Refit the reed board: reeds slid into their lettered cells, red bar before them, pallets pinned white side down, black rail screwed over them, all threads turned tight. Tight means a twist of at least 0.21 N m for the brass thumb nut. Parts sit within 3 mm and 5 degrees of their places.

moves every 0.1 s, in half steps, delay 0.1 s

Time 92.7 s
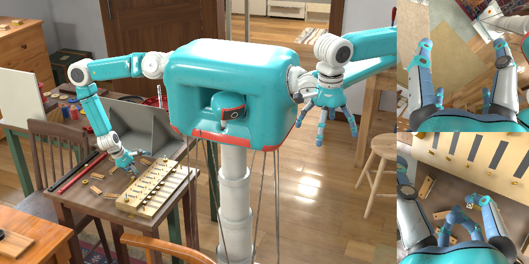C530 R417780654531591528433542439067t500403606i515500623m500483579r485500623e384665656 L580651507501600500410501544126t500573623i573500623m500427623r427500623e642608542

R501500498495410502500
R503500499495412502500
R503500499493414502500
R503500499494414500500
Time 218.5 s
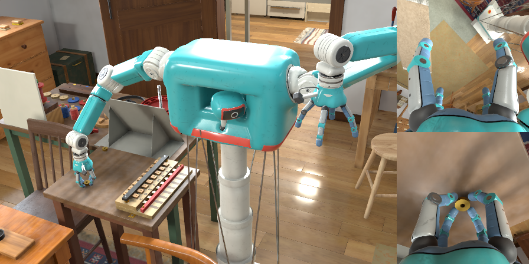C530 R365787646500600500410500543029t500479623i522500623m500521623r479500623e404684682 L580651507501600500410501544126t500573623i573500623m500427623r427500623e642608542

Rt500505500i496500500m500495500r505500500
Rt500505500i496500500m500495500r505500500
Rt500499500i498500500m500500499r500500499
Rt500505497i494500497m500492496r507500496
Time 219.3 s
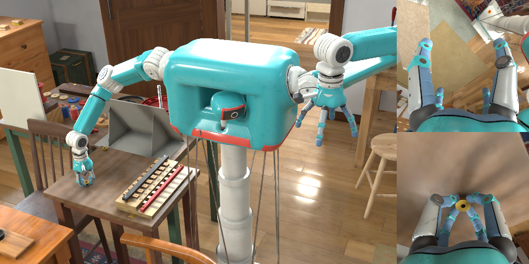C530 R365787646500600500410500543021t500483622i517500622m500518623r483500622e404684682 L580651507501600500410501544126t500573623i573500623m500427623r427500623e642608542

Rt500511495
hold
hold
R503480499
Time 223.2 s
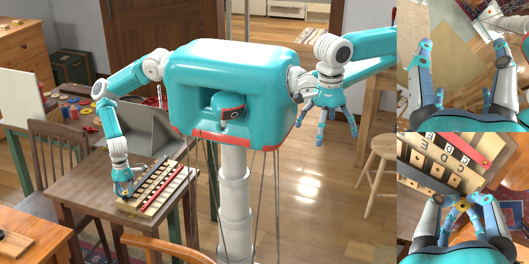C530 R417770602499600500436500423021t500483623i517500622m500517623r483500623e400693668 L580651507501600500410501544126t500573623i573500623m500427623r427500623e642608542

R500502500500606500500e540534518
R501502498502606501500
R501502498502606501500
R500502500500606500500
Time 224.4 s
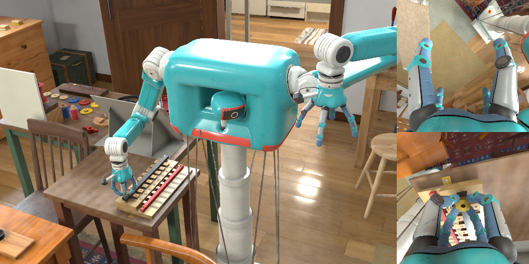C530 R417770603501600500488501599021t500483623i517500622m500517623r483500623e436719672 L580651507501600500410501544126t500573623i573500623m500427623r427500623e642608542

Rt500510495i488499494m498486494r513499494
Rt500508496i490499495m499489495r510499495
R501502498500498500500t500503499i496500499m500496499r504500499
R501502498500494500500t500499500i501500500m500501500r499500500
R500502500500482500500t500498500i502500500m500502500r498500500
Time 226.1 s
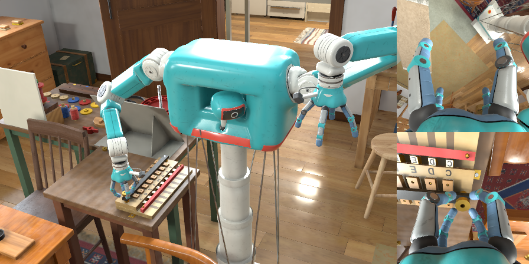C530 R417770602499600501409500459038t500475623i525500623m500526623r475500623e402696669 L580651507501600500410501544126t500573623i573500623m500427623r427500623e642608542

R500502500499386497500
R500502500500384500500
R500502500500386500500
R500502500500386500500
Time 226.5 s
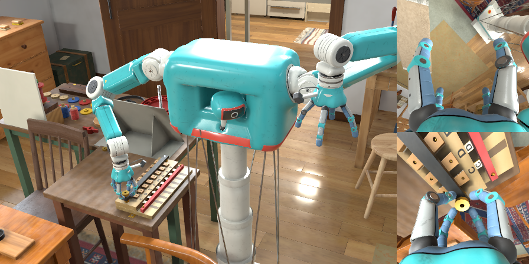C530 R417770602498600500482500402038t500475623i525500623m500526623r475500623e395688664 L580651507501600500410501544126t500573623i573500623m500427623r427500623e642608542

R500502500500386500500
R500502500500386500500
R499502502500384500500
R500502500500384500500
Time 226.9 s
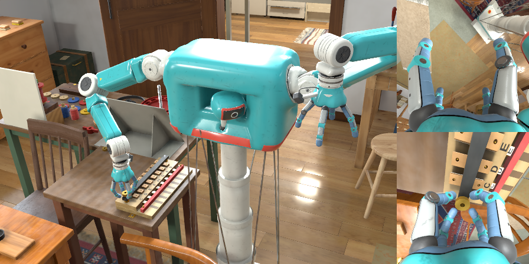C530 R417770602498600499562500422038t500475623i525500623m500526623r475500623e390682659 L580651507501600500410501544126t500573623i573500623m500427623r427500623e642608542

R500502500500386500500
R500502500501384498500
R500502500501386498500
R500502500500386500500
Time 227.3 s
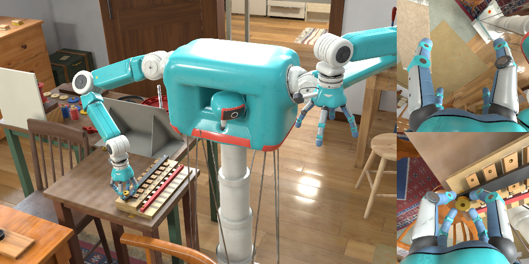C530 R417770602499600498599501486038t500475623i525500623m500526623r475500623e386676654 L580651507501600500410501544126t500573623i573500623m500427623r427500623e642608542

R499502502498386499500
R499502502498384499500
R500502500500386500500
R501502498500384500500
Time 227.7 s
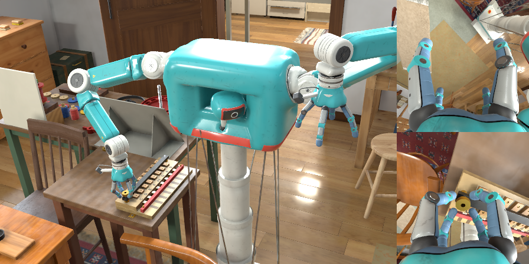C530 R417770602501600498575500566038t500475623i525500623m500526623r475500623e384672649 L580651507501600500410501544126t500573623i573500623m500427623r427500623e642608542

R500502500500392500500
R500502500500434500500
R500502500500476500500
hold
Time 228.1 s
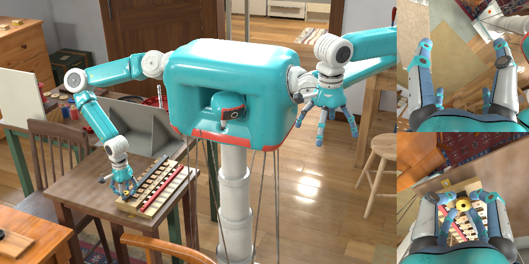C530 R417770602501600500506500600038t500475623i525500623m500526623r475500623e382669644 L580651506501600500410501544126t500573623i573500623m500427623r427500623e642608542

hold
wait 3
R502504501
hold
hold
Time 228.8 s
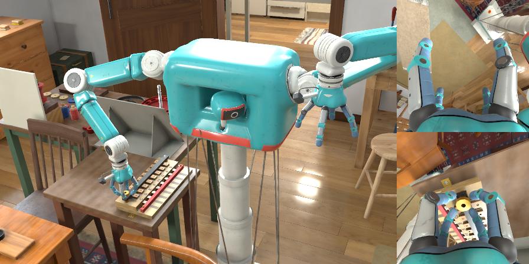C530 R417770602501600500501500600038t500475623i525500623m500526623r475500623e382670644 L580651507501600500410501544126t500573623i573500623m500427623r427500623e642608542

hold
R500502500500502500500t500505500i496500500m500495500r505500500
R499502502500506500500
R497502501500512500500t500505500i496500500m500495500r505500500
R497502501500524500500t500505500i496500500m500495500r505500500
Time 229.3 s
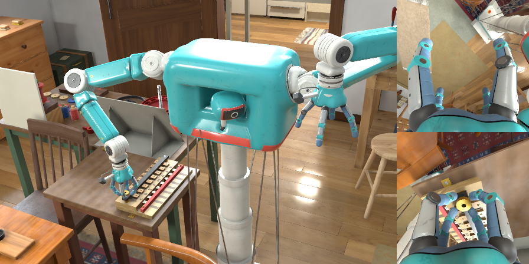C530 R417770602501600500503500600032t500478623i523500623m500523623r478500623e382670644 L580651507501600500410501544126t500573623i573500623m500427623r427500623e642608542

R499502502500558500500t500505500i496500500m500495500r505500500
R499502502500594500500t500505500i496500500m500495500r505500500
R499502502500610500500t500500499i495500501m500499500r501500500
R499504502500612500500t500504498i496500498m500494497r505500497
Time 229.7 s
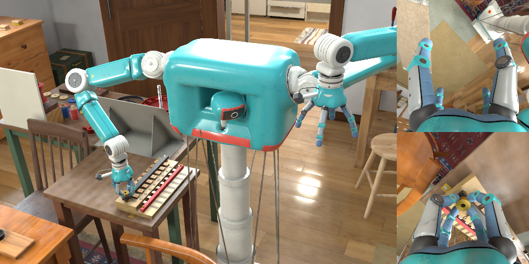C530 R417770602501600499544500590024t500482624i520500623m500519624r481500624e383671647 L580651506501600500410501544126t500573623i573500623m500427623r427500623e642608542

R499504502502612501500t500508496i491500495m500488494r512500494
R500504500502612501500t500512495i487500493m500484492r516500492
R500502500500612500500t500509496i490500495m500488494r513500494
R499502502500614500500m500488495
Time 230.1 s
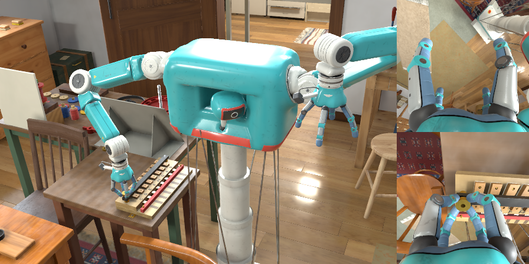C530 R417770602500600499596500528022t500483623i518500623m500518623r483500623e385675652 L580651507501600500410501544126t500573623i573500623m500427623r427500623e642608542

R499502502500614500500
R500502500500612500500
R500502500500612500500t500509496i489500495m500486494r514500494
R500502500500612500500
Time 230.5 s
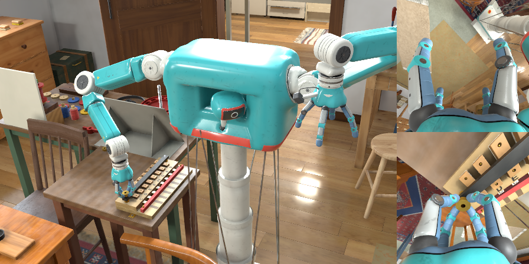C530 R416770602499600499584500446022t500483623i518500622m500518623r483500623e388679657 L580651507501600500410501544126t500573623i573500623m500427623r427500623e642608542

R500502500500612500500i490500496m500488495r512500495
R500502500500612500500
R500502500501612498500t500508496
R500502500501612498500i490500495
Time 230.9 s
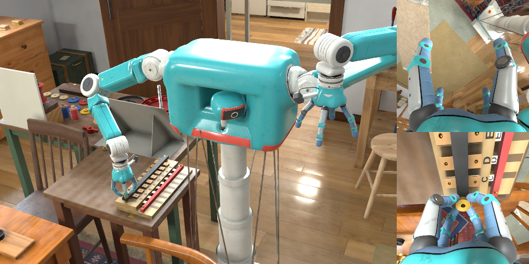C530 R416770603499600499516499401022t500483623i518500623m500518623r483500623e392685662 L580651507501600500410501544126t500573623i573500623m500427623r427500623e642608542

R500502500502612501500
R500502500502614501500
R500502500500612500500
R500502500500614500500
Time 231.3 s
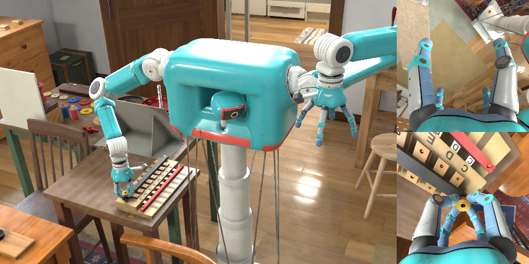C530 R416770603499600501437500422022t500483623i518500623m500518623r483500623e398692667 L580651507501600500410501544126t500573623i573500623m500427623r427500623e642608542

R500502500500614500500
R500502500500612500500
R500502500502612501500e547538517
R500502500502614501500
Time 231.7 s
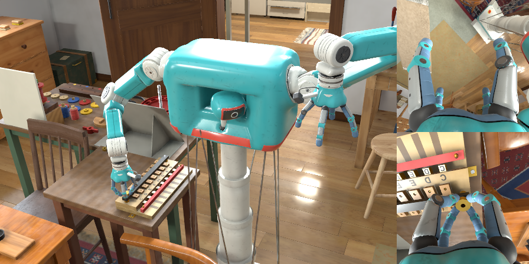C530 R417770603500600501401500485022t500482623i518500622m500518623r483500623e408701672 L580651507501600500410501544126t500573623i573500623m500427623r427500623e642608542

R498502499500612500500
R498502499500612500500
R500502500502612501500
R500502500502606501500e563538497
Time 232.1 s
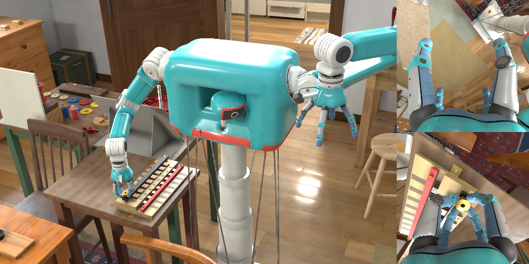C530 R417770603501600500430501571022t500482623i518500622m500518623r483500623e422710674 L580651507501600500410501544126t500573623i573500623m500427623r427500623e642608542

R500502500500564500500
R500502500499522502500
hold
R498502499500500500500
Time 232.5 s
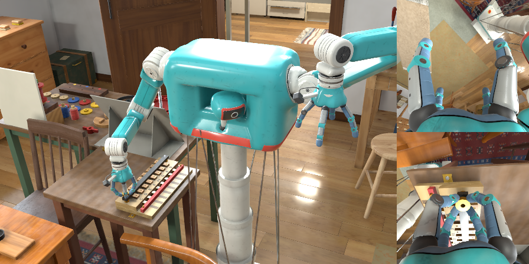C530 R417770603501600500473501596022t500482623i518500622m500518623r483500623e431716674 L580651507501600500410501544126t500573623i573500623m500427623r427500623e642608542

hold
hold
R500500500500498500500t500507497i492499497m499491496r510499496
R498500499500494500500t500502499i497500499m500497499r503500499
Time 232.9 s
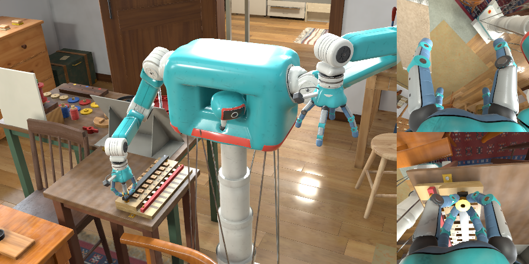C530 R417770603501600500473500596022t500482623i518500622m500518623r483500623e431716674 L580651507501600500410501544126t500573623i573500623m500427623r427500623e642608542

R497502501500482500500t500499500i501500500m500501500r499500500
R499502502500466500500t500498500i502500500m500502500r498500500
R500502500500432500500t500497500i504500500m500503500r497500500
R500502500500402500500t500496500i505500500m500505500r496500500
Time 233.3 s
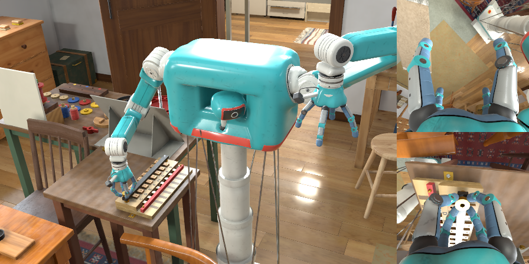C530 R417770603501600501454500589026t500480623i520500623m500519623r481500624e428714674 L580651507501600500410501544126t500573623i573500623m500427623r427500623e642608542

R500502500498388499500t500495500i505500500m500506500r494500500e426450499
R500502500498386499500
R500502500500384500500
R500502500500384500500
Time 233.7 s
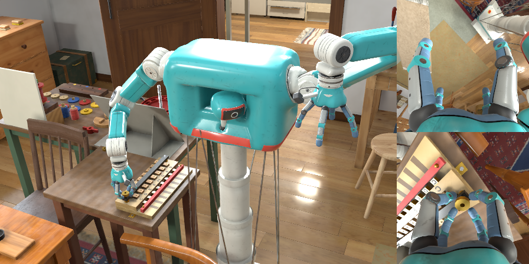C530 R416770603500600501407500537035t500476623i524500623m500524623r476500624e414705674 L580651507501600500410501544126t500573623i573500623m500427623r427500623e642608542

R502502501501386498500
R502502501501386498500
R500502500498384499500
R500502500498386499500
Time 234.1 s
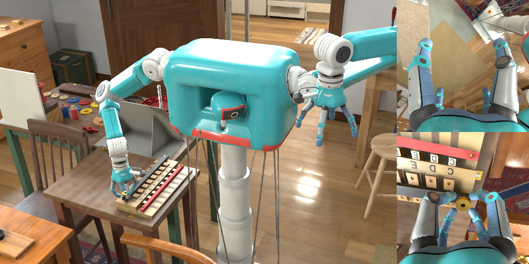C530 R417770603499600501418500443037t500475623i525500623m500525623r474500624e402696669 L580651507501600500410501544126t500573623i573500623m500427623r427500623e642608542

R500502500500386500500
R500502500500384500500
R500502500500386500500
R499502502500386500500
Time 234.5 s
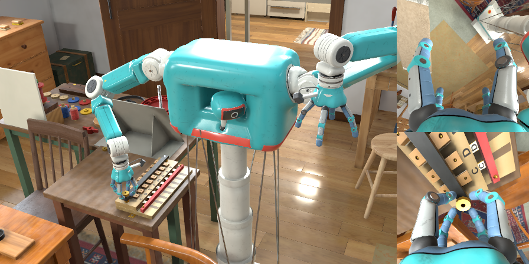C530 R416770603498600500489500401037t500475623i525500623m500525623r474500624e395688664 L580651507501600500410501544126t500573623i573500623m500427623r427500623e642608542

R500502500500384500500
R500502500501386498500
R500502500501386498500
R500502500500384500500
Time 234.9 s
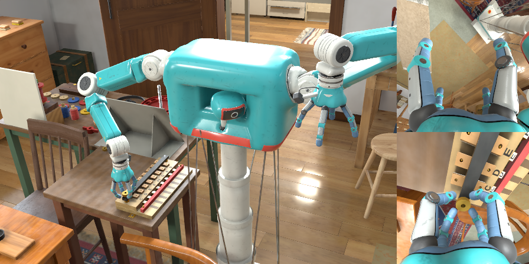C530 R416770603499600499568500427037t500475623i525500623m500525623r474500624e390681659 L580651507501600500410501544126t500573623i573500623m500427623r427500623e642608542

R500502500500384500500
R500502500500386500500
R500502500500386500500
R500502500498384499500
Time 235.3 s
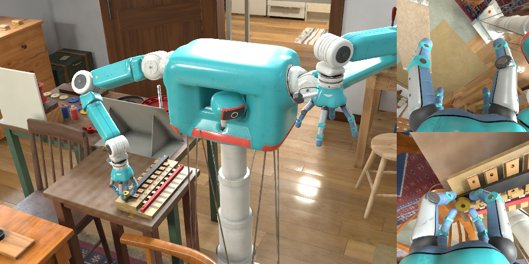C530 R416770603499600499600501493037t500475623i525500623m500525623r474500624e386676654 L580651507501600500410501544126t500573623i573500623m500427623r427500623e642608542

R500502500498386499500
R499502502500386500500
R500502500500384500500
R500502500500384500500
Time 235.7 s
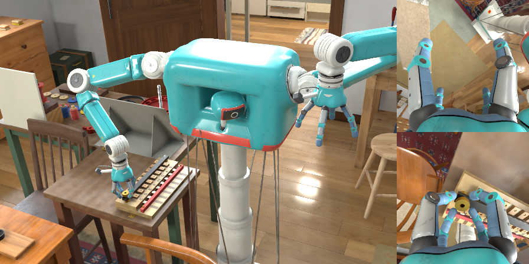C530 R416770603501600499570501571037t500475623i525500623m500525623r474500624e384672649 L580651507501600500410501544126t500573623i573500623m500427623r427500623e642608542

R500502500500384500500
R500502500500394500500
R500502500500434500500
R500504500500476500500
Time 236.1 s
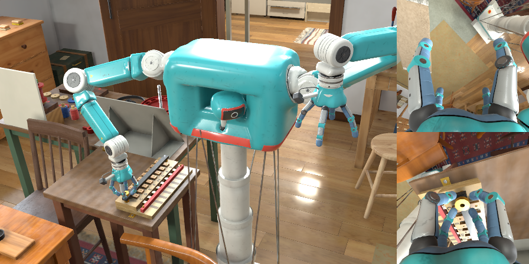C530 R416770603501600500487500599037t500475623i525500623m500525623r474500624e382669644 L580651507501600500410501544126t500573623i573500623m500427623r427500623e642608542

hold
hold
R500502500500502500500t500505500i497500501m500495500r506500500
R500502500500506500500i496500501
R500502500500512500500t500505500m500494500r507500500
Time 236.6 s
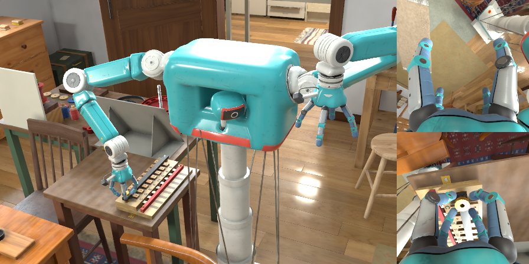C530 R416770603501600500483500599036t500476623i525500623m500525623r475500624e382669643 L580651507501600500410501544126t500573623i573500623m500427623r427500623e642608542

R500502500500524500500t500505500i494500500m500494500r507500499
R500502500500560500500t500505500i494500500m500494500r507500500
R500502500500596500500t500501500i494500500m500496500r502500499
R499502502500614500500t500503499i496500499m500495498r505500498
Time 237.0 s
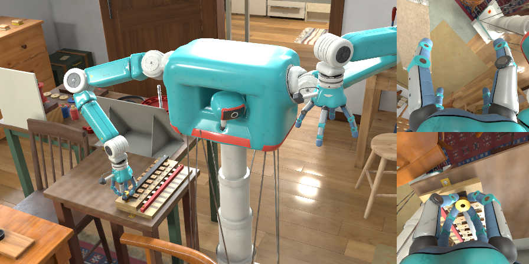C530 R417770602501600500507500600025t500481624i520500624m500519624r481500624e382670644 L580651507501600500410501544126t500573623i573500623m500427623r427500623e642608542

R499502502500618500500t500507496i491500495m500490494r511500494
R500502500500618500500t500512494i486500492m500484491r517500491
R500502500502614501500t500513494i484500491m500483491r519500490
R500502500503614499500t500510495i488500493m500486493r516500492
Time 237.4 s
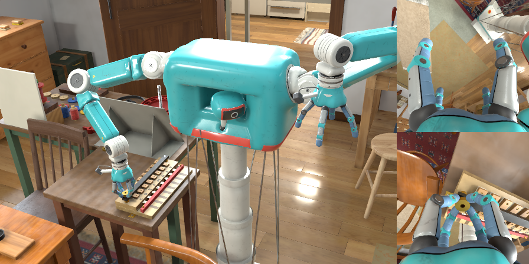C530 R416770603501600499580500559021t500483623i517500623m500517623r482500623e384673650 L580651507501600500410501544126t500573623i573500623m500427623r427500623e642608542

R500500500500616500500t500508496i490500495m500488495r513500494
R500500500500618500500
R500502500500616500500
R500500500502616501500
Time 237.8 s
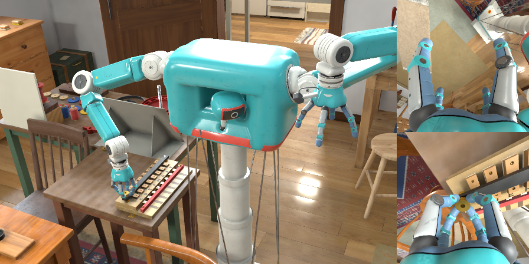C530 R417770603500600499597500478021t500483623i517500623m500517623r482500623e387677655 L580651507501600500410501544126t500573623i573500623m500427623r427500623e642608542

R500500500502616501500
R500502500500616500500
R500500500500616500500
R500500500500616500500
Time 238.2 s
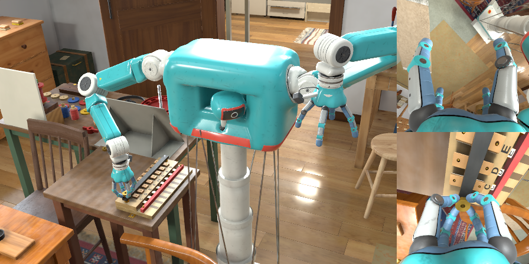C530 R417770603499600499546500411021t500483623i517500623m500517623r483500623e390682660 L580651507501600500410501544126t500573623i573500623m500427623r427500623e642608542

R500502500500616500500
R500502500500618500500
R500500500501616498500e524524521
R500500500501616498500
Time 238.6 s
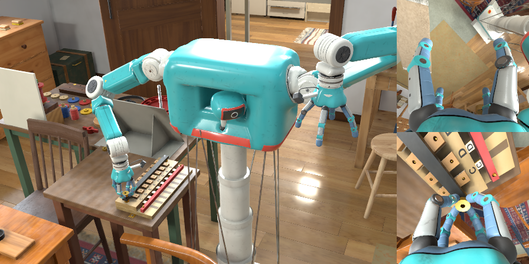C530 R417770602499600500462499408021t500483623i517500623m500517623r483500623e396689665 L580651507501600500410501544126t500573623i573500623m500427623r427500623e642608542

R499502502502614501500
R499500502502616501500
R500500500500616500500
R500502500500616500500
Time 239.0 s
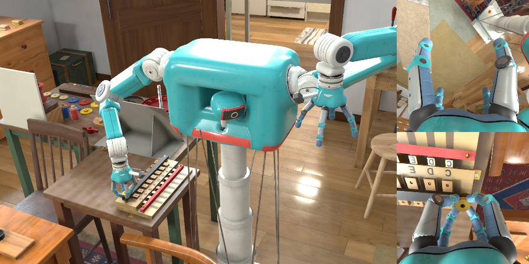C530 R417770602500600501405500470021t500483623i517500623m500517623r483500623e404697670 L580651507501600500410501544126t500573623i573500623m500427623r427500623e642608542

R500500500502616501500
R500500500502616501500m499488494
R500502500500616500500m499488494e562542509
R500500500500616500500m499488494
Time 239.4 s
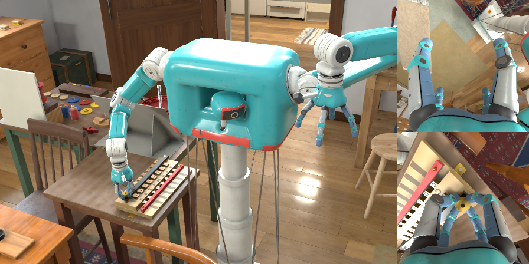C530 R417770602501600501415500553021t500483623i517500623m500517623r483500623e417707674 L580651507501600500410501544126t500573623i573500623m500427623r427500623e642608542

R500500500500608500500m499488494
R500500500500568500500m499488494
R500500500502524501500m499489494
Rm498489494
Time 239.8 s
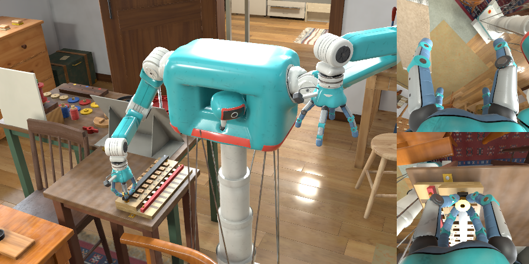C530 R417770603501600499469501595021t500482623i517500623m500517623r483500623e430715674 L580651507501600500410501544126t500573623i573500623m500427623r427500623e642608542

Rm498489494
Rm498488495
Rm498488495
Rm498488495
R500498500m498488494
Rm498488494r513499494
Ri490499495m498488494r513499494
Rm498488495r513499494
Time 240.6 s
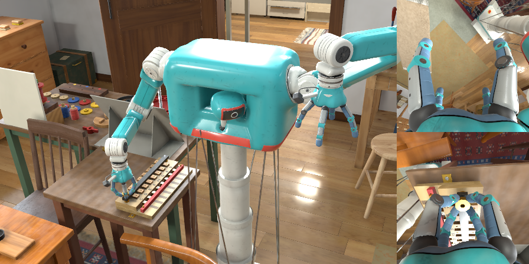C530 R417770603501600500473500596021t500483623i517500623m500517623r483500623e430715674 L580651507501600500410501544126t500573623i573500623m500427623r427500623e642608542

Rm498488495r513499494
Rt500504498i495500498m499494497r507500497
R500498500500496500500t500499500i500500501m500500499r501500500
R500498500500488500500t500498500i502500500m500501500r499500500
R500500500498476499500t500497500i503500500m500503500r497500500
R500502500498450499500t500497500i504500499m500503500r496500499e459474507
R500502500500416500500t500495500i506500500m500506500r493500499
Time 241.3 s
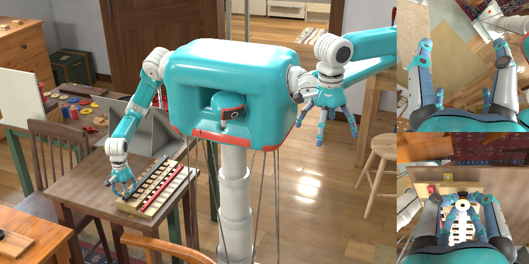C530 R417770602501600500464500593026t500480623i519500623m500519623r480500624e428714674 L580651507501600500410501544126t500573623i573500623m500427623r427500623e642608542

R500502500500394500500r495500500
R499502502500386500500t500497500
R499502502500386500500r499500500e431448490
R502502501498386499500
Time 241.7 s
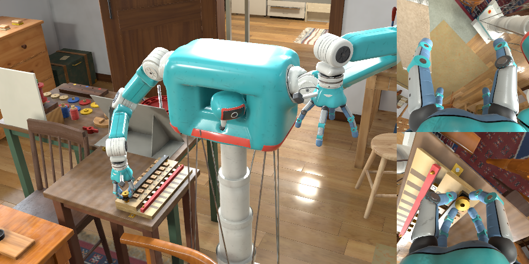C530 R416770602500600501417500555035t500476623i524500623m500524623r475500623e415706674 L580651507501600500410501544126t500573623i573500623m500427623r427500623e642608542

R502502501498386499500
R500502500500386500500
R500502500500386500500
R500502500500384500500
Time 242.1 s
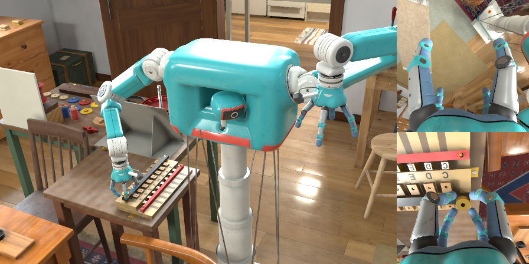C530 R417770603499600501407499463037t500475623i525500623m500525623r475500623e403696670 L580651507501600500410501544126t500573623i573500623m500427623r427500623e642608542

R500502500498384499500
R500502500498386499500
R500502500500386500500
R500502500500384500500
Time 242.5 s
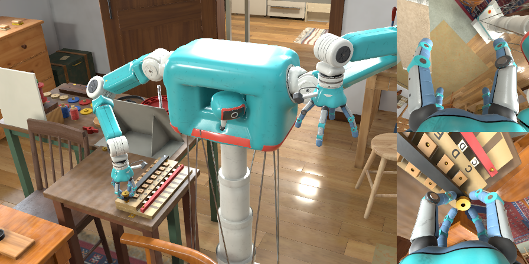C530 R417770603499600499468499405037t500475623i525500623m500525623r475500623e395688665 L580651507501600500410501544126t500573623i573500623m500427623r427500623e642608542

R500502500500384500500
R500502500500386500500
R500502500500386500500
R500502500500386500500
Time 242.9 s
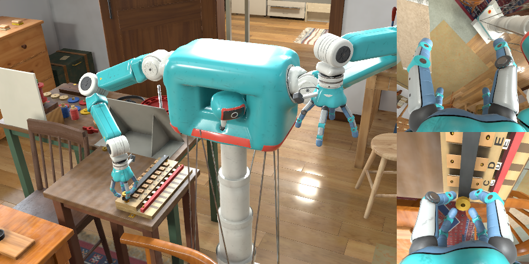C530 R417770603499600499551499414037t500475623i525500623m500525623r475500623e390681659 L580651507501600500410501544126t500573623i573500623m500427623r427500623e642608542

R500502500498384499500
R500502500498384499500
R499502502499386502500
R500502500499386502500
